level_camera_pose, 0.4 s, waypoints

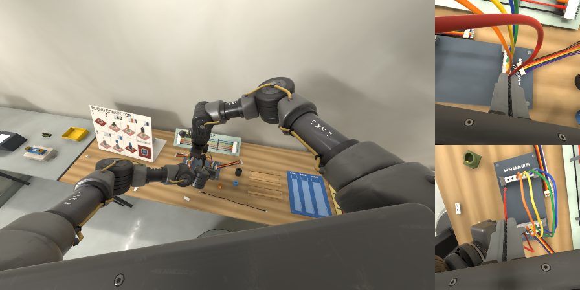R -107 629 390, -21 98 4, 19 0 98, 2. L -45 763 392, 17 77 62, 96 1 -27, 2. Base. Camera 830, 0 80 59, 100 0 0
R473657347479598504519500598002 L489691348517577562596501473002 B500500500

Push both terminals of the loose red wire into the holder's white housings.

R473657347479598504519500598000 L489692348517577562596501473000
